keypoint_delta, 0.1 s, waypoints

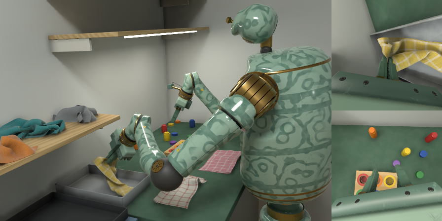R 20 422 1560, -43 88 20, 22 -12 97, 45. L -239 467 1171, -64 71 31, 36 63 -69, 3. Base. Camera 579, -1 24 97, 100 5 0

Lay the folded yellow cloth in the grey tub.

R500500500 L494508501500498504503504497 B500501500
